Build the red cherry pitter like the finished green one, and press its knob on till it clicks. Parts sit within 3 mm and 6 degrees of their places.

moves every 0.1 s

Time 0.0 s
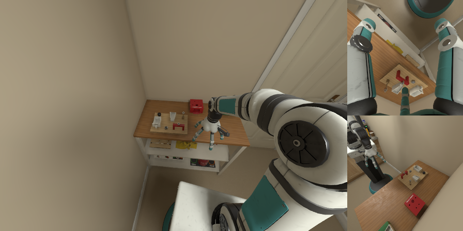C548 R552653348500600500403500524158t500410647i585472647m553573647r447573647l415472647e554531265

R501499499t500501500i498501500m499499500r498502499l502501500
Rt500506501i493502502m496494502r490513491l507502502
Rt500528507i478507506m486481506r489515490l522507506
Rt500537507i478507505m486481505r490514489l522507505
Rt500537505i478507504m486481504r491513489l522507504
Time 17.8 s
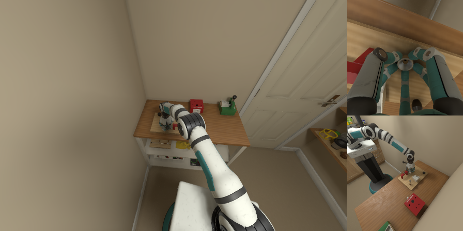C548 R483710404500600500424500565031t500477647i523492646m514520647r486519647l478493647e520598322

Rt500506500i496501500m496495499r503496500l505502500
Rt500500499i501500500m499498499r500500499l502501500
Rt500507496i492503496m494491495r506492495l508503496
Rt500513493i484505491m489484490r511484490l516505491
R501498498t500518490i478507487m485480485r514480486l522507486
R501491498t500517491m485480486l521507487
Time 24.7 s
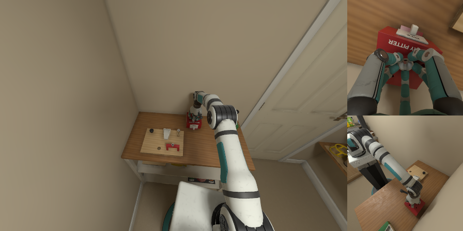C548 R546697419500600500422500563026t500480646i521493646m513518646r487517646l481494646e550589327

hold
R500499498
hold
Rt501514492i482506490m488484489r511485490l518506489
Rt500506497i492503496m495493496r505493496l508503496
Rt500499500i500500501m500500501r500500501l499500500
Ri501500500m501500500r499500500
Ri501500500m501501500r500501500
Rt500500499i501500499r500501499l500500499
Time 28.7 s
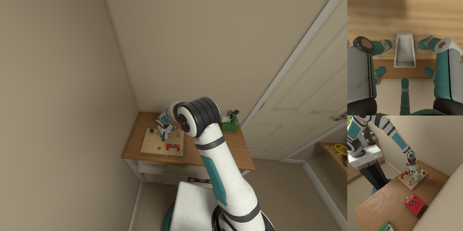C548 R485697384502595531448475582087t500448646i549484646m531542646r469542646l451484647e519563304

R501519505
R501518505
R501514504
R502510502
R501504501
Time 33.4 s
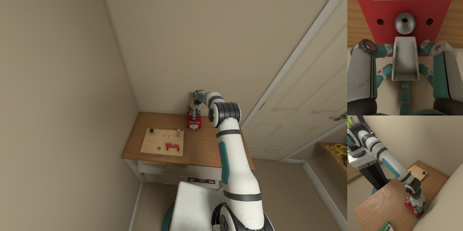C548 R547689435502595531446475580059t500458646i540488646m521527646r479529646l469489646e550583324

hold
R501498499i481496495m485490493l514512493
hold
R501499499
R501501500499500500500
R501503500
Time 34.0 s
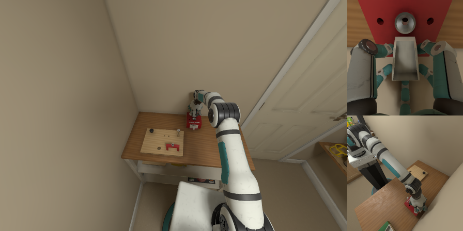C548 R547689436502595530446476581059t500458646i540488646m521527646r479529646l469489646e550584325

R501504499i481495494m484490493l514513493
R501504498
R501504499500500501500
R501504499
R501504499
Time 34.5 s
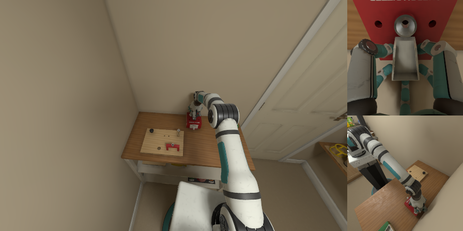C548 R547693436501596529446476581059t500458646i540488646m521527646r479530646l469489646e551586326

R500503498
hold
Ri481494494m483491493l513513493
R501499499
hold
Ri482497495m485490494l514510494
Rt500505498i492499498m493495497r505494497l506506497
Rt500499500i500499500m499500500r500500501l500501500
Ri500499500m500501500r500501500l499500500
Rt500499500i500499500m500501500
Rt500499500i500499500r500500499l499500500
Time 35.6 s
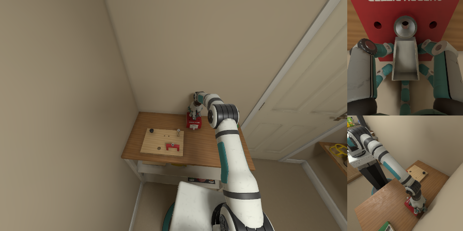C548 R547693436501596530446476581063t500455646i542489646m523528646r478531646l467488646e551587326

Rt500498500i501498500m500501500r499501500l498500500
Rt500494500i505497500m503505500r496505500l494499500
Rt500489500i509494500m508513500r492511500l485497500
Rt500490500i510495500m508513500r492510500l484496500
Rt500495500i505497500l488497500
Rt500500501i501500500m502504500
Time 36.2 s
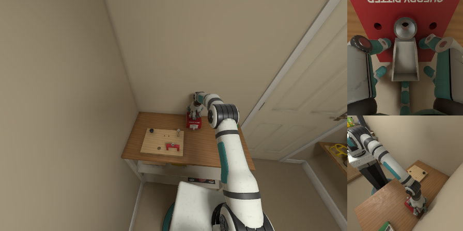C548 R547694436501596529446476581086t500445646i551483646m531541646r473538646l452484646e551587326

Ri498501500r495505501
Rr495506500
Rt500501500r495507501
Rr494507500
hold
Rt500501500r496504500
R501491500t500504500i497501500m498497500r501498500l503501500
R501481498t500507500i493502500m496494500r504495500l507502500
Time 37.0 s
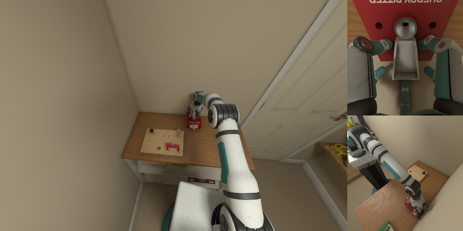C548 R547692435501596529446476581083t500449647i549484646m530541647r472538646l452484646e551586326

R500468496t500510500i490503500m494492500r506492500l510503500
R500457493t500511500i489504500m493491500r507491500l511504500
R496458486499500500500t500511500i489504500m493490500r507491500l511504500
R489469476497500500500t500511500i489503500m493490500r507491500l511504500
R481482465496500500500t500511500i489503500m493490500r507491500l511503500
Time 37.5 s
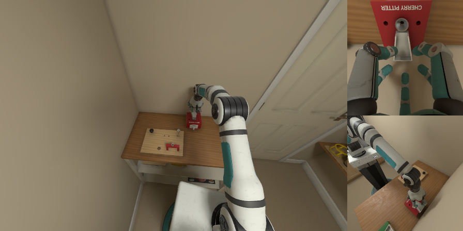C548 R543673428501596527446477581051t500465647i533489646m520528647r481526646l467489646e549572319

R475489457495500500500t500512500i489503500m493490500r506492500l511503500
R472494453495500500500t500505500i494502500m497496500r503496500l505501500
R472498452495501500500t500505500i495502500m497496500r502497500l505502500
R472501452494501501500t500502499i498501499m498498499r501498499l502501499
R472502452494500501500t500506497i493503496m494493496r505493496l508503496
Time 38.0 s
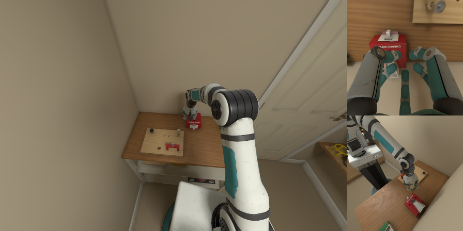C548 R528672402501598518447485584033t500475646i524492646m515520647r486520646l475492646e544556307

R472503452494500501500t500502500i498501500m499499500r500499500l502501500
R472504452494500501500t500503499i496501499m497496498r502496499l504501499
R472505452494500500500t500506498i492502497m495493496r505493497l508503497
R471507452495500500500t500499501i501499501m501502501r499502501l499500501
R471508453495500501500i503499502l497499502
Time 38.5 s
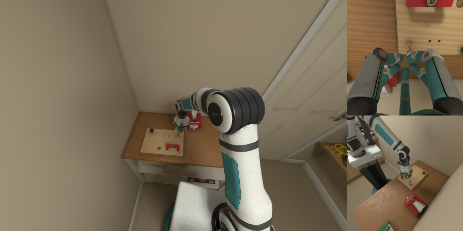C548 R512676375501600509447493585022t500479645i519494644m511515644r489515644l481494644e538548296

R472510453494500501500r496506503
R474512455494500501500
R477515459495500501500
R482516469496500500500
R489516480498500500500
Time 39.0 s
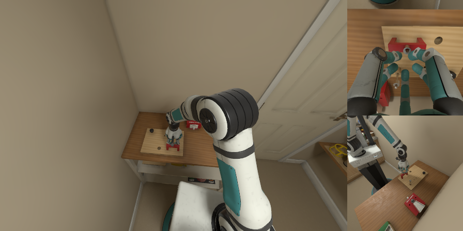C548 R500684355501600501447500585031t500476647i522493646m514519646r486519646l478493646e531546292

R495512490
R499504496
hold
hold
R501500499
R501505499
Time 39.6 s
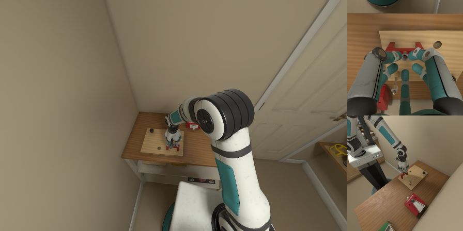C548 R499686353500600500447500585031t500476647i522493646m514519646r486519646l478493646e530547293

R501509498
R501512498
R501513498
R501510499
R501506499
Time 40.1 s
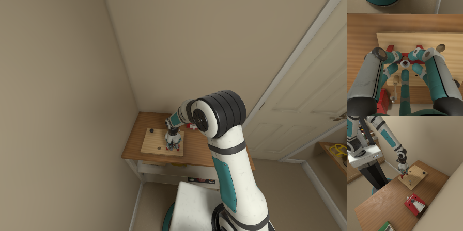C548 R499693353500600500447500585031t500476647i522493646m514519646r486519646l478493646e528551296

R501503499
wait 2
Rt500502500i499500500m500499500r501499500l501500500
Rt500505500i496501500m498496500r503496500l504501500
Rt500505500
Rt500505500i496502500m497496500r503496500l505502500
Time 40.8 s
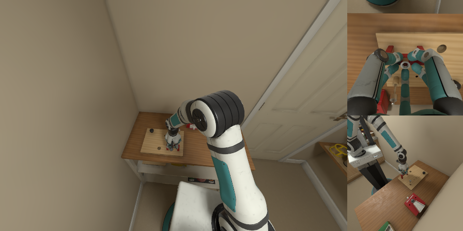C548 R499694353500600500447500585025t500480647i520493647m513517647r488517647l480493647e528551296

Rt500505500i496502500m497496500r503496500l505502500
Rt500505500i496502500m497496500r503496500l505502500
Rt500505500i495501500m497496500r503496500l505501500
Rt500500499i495501500m499500500r500499500l505501500
Rt500504497i496501497m497496497r503496497l505501497
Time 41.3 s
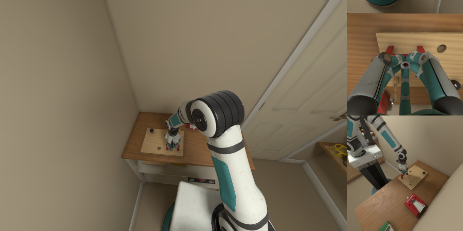C548 R499694353500600500447500585017t500484648i516495647m510514648r490513648l485495648e528551296

Rt500510494i488504492m492488492r508488492l513504492
Rt500516491i481507486m487482486r513482486l520507486
Rt500517490i479507486m486481485r514481485l521507485
R501496499t500516491m487481486
R501486498
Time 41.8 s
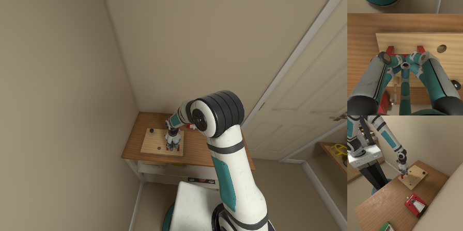C548 R499694353500600500447500585014t500486646i515495646m509513646r492512646l486496646e528551296

R502475499r513482486l521505486
R511472500
R524474501
R536478505
R543482510
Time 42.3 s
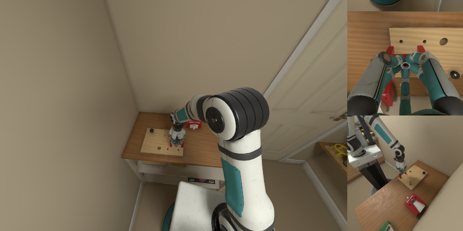C548 R509681355500600500447500585014t500486646i515495646m509513646r492512646l486496646e536544290

R545485514
R545486518i480508487r512481486
R543487523
R541488526
R537489531500499500500
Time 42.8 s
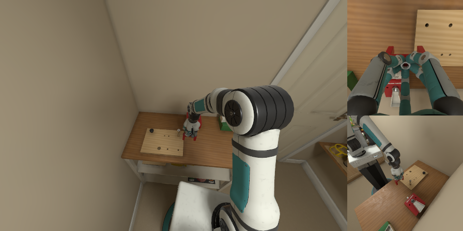C548 R532674366500600500447500585014t500486646i515495646m509513646r492512646l486496646e546543292

R533490536
R529492540
R524493542
R518494545
R513495547
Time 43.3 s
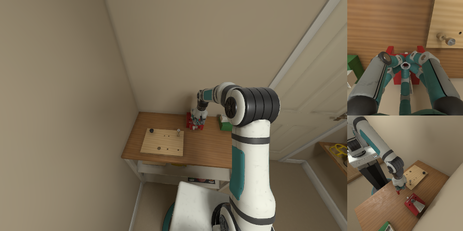C548 R546671390499600499447500585014t500486646i515495646m509513646r492512646l486496646e551553304

R508498548
R504500547i481509487m489481486l521505487
R499502544
R496505537501499500500
R496508526
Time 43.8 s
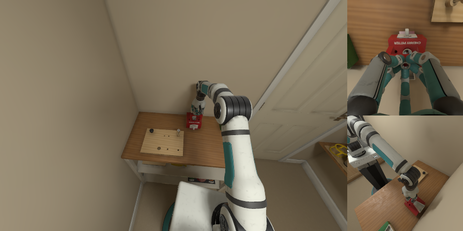C548 R547672414500600499446501584014t500486646i515495646m509513646r492512646l486496646e551572319

R497509515
R499505506
hold
hold
hold
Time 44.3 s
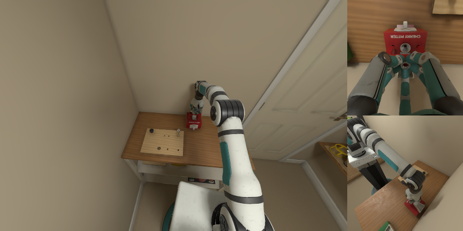C548 R546675419500600500446500584014t500486646i515495646m509513646r492512646l486496646e551578322

hold
R501500499501501500500
R501502499
R501503498500501499500
R501504498
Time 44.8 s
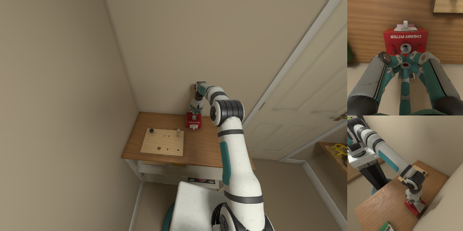C548 R546677419501600500447500585014t500486646i515495646m509513646r492512646l486496646e550578322

R500504498
R501504498
R501504498
R501504499
R501503499
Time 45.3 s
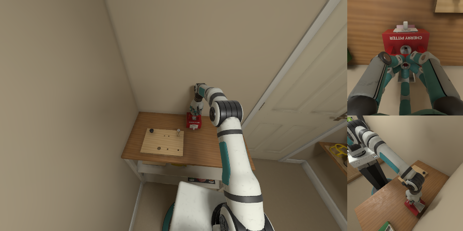C548 R546680419501600500447500585014t500486646i515495646m509513646r492512646l486496646e550580323

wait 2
R501498498
Rm489480486l521505486
Rt500508496i490505494m494489494r506490494l511503494
Rt500501500i499500500m499500500r500499500l501500500
Rt500499500i501500500m500501500r500501500l499500500
Rr500501500
Rt500499499i500500499m500500499r500500499l500500499
Ri501500499m500500499r499500499l499500499
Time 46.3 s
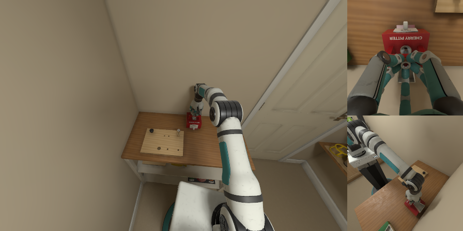C548 R546680419501600500447500585018t500483647i517495646m510515647r491514647l484495647e550580323

Rt500495499i504499499m503503499r497504499l495498499
Rt500493500i508497500m505506500r495506500l492497500
Ri507498500l493497500
Ri503499501m502503501r497503501l496498501
R500496499t500498501i501500501r498502501l498499501
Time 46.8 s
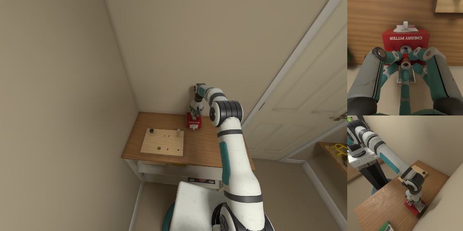C548 R546680419501600500447500585032t500476646i524493646m515520647r486519647l477492646e550580323

R500487499t500498500i500500501r499501500
R498479496t500499500
R492479489
R482484480
R472491472
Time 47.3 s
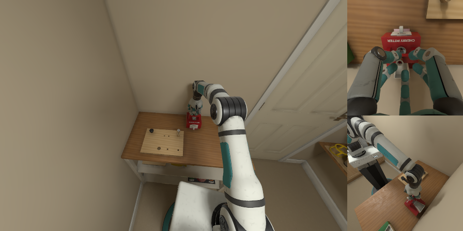C548 R540672413501600501447500585033t500475646i524492647m514520647r485520647l476492647e548572319

R466499466
R464504464
R463508463500501501500
R463511463
R466513465499500501500
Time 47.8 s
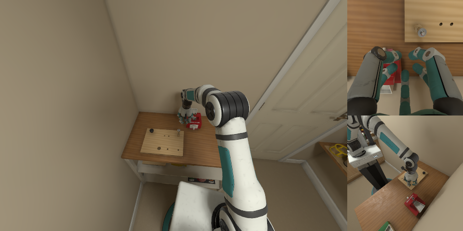C548 R520676394500600501448500585033t500475646i524492647m514520647r485520646l476492647e540560309

R469516469
R475517475
R485517483
R493514491
R498507496
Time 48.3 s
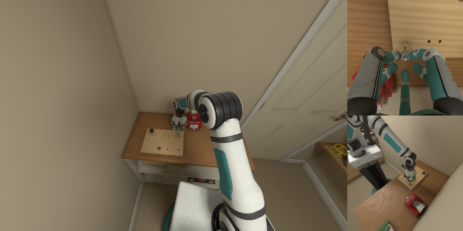C548 R510685384500600500448500585033t500475646i524492647m514520647r485520646l476492647e535559307

hold
hold
hold
hold
R500505499
R500512499
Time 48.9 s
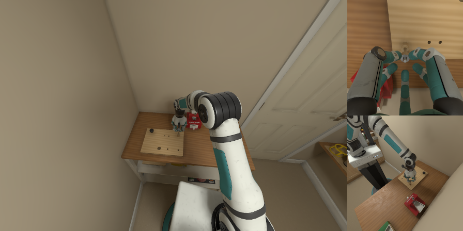C548 R510687384500600500448500585033t500475646i524492647m514520647r485520646l476492647e534560308

R501515499
R501515499
R501511499
R501507498
R501503498
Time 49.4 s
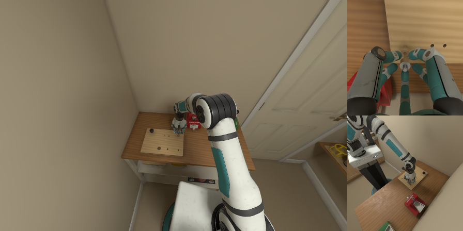C548 R510693384500600500448500585033t500475646i524492647m514520647r485520646l476492647e534563311

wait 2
Rt500502500i498500500m499498500r501499500l502501500
Rt500505500i495501500m497495500r503496500l505502500
Rl505502500
Rt500505500i495502500m496495500r503496500l506502500
Rt500505500i495502500m496495500r503496500l506502500
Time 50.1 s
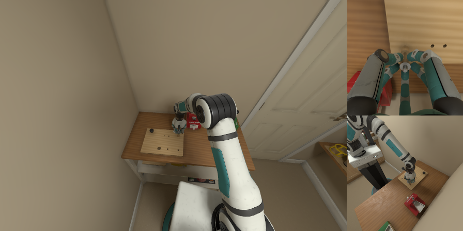C548 R510694384500600500448500585023t500481647i519494647m511515647r488516647l482494647e534564311

Rt500505500i495502500m496495500r503496500l506502500
Rt500505500i494502500m499499499r503496500l501501499
Rt500500499i496501500r500499500
Rt500506497i491503495m493490494r506492495l511504494
Rt500512493i484505489m487483489r511485489l520506489
R501498499t500517490i478507484m484479484r515480484l526508484
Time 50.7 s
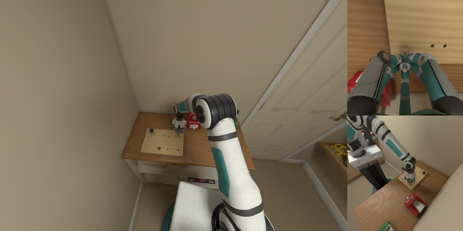C548 R510694384500600500448500585017t500484646i515495647m510513647r490514647l484495647e534564311

R501490499m485480485r514481485
R501479499t500515491l524508485
R500467499l523508485
R502459500
R508458506
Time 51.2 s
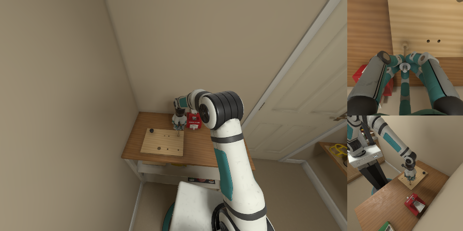C548 R510681385500600500448500585016t500485646i514495646m510512647r490514646l485495647e535557306

R516461513
R525465522
R531467528500499500500
R534470530
R535472531
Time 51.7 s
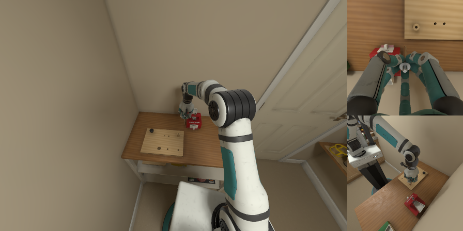C548 R524662398500600500447500585016t500485646i514495646m510512647r490514646l485495647e542556306

R536475532
R536478532
R535483530500499500500
R532488528
R523498520
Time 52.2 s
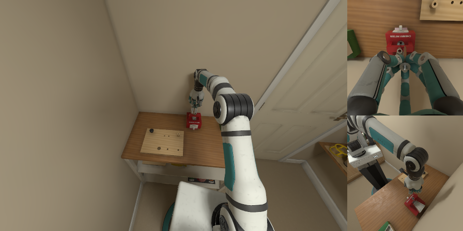C548 R542652415499600499446500584016t500485646i514495646m510512647r490514646l485495647e549567316

R514507511501500499500
R506506504
hold
Ri479508485m484481485r513481485
R501499498
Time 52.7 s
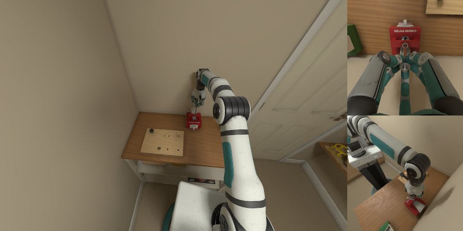C548 R546654419500600500446500584016t500485646i514495646m509512647r490514646l485495647e551571319

hold
R501500498
R501502497
R501503497500499500500
R501504498
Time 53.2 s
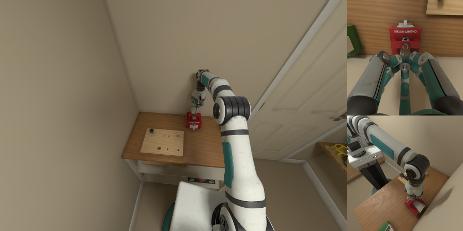C548 R546655418500600500446500584016t500485646i514495646m509513647r490514646l484495647e551571319

R500504499
R500505499
R501504498
R501503498
hold
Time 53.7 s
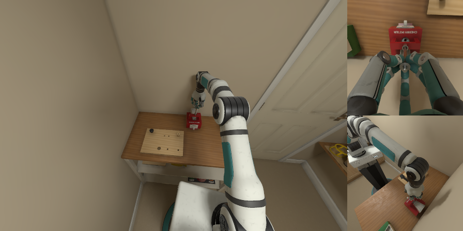C548 R546658419500600500445500584016t500485646i514495646m509513647r490513646l484495647e551572319

hold
R501499498
hold
R501503498
R501511498
R501520498
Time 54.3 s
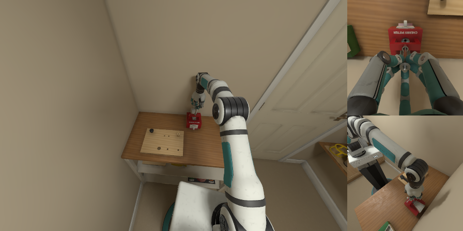C548 R546661419500600500445500584016t500485646i514495646m509513647r490513646l484495647e551573320

R501526499i479507485m485482485l523509485
R501527499
R500524498
R500518498
R501513498
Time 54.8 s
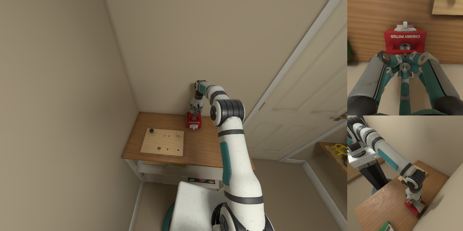C548 R545675418500600500445500584016t500485646i514495646m509513647r490514646l484495647e550578322

R501508499
hold
hold
hold
Rt499512493i483505489m488485489r511484488l518508489
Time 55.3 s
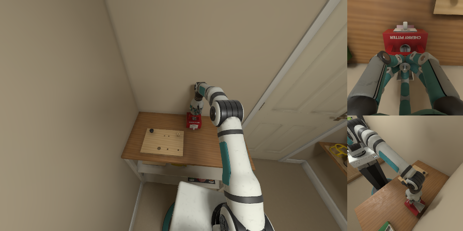C548 R546677419500600500445500584016t500485646i514495646m509513647r490514646l484495647e550579323

Rt500505497i493502496m495494496r505494496l507503496
Rt500499500i501500500m500501500r500501500l500499500
R501499498
Rt500499500m500501500r499500500l499500500
Ri500500499r500500499
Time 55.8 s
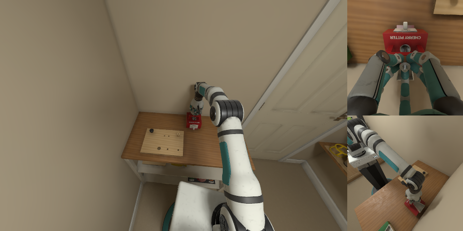C548 R546677419500600500445500584020t500482646i516495647m510515647r489515647l482494648e550579323

Rt500498499i502499499m501502499r499502499l498500499
Rt500493499i507498499m504506499r496505499l493498499
Rt500492500i508497500m506507499r495507500l492498499
Rt500495501i506498501m504505500r497504501l494498500
Rm502502500r499501501l498499500
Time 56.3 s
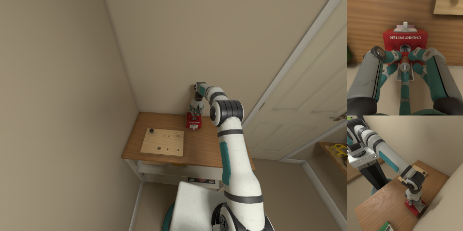C548 R546677419500600500445500584035t500475646i523492646m515521646r485521647l475492646e550579323

R501492499t500496500i504499500m502503500r499502500l497499500
R501482499t500493500i507498500m504505500r497505500l494498500
R497475497
R492473496r497504500
R480478493500501500500
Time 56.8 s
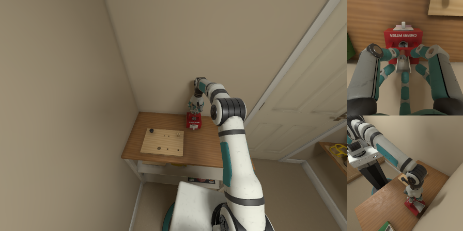C548 R543667418500600500446500584047t500468647i530490647m519525646r482525647l470490646e550575321

R466484490
R455493488
R452500487
R452507486
R453509486500501501500
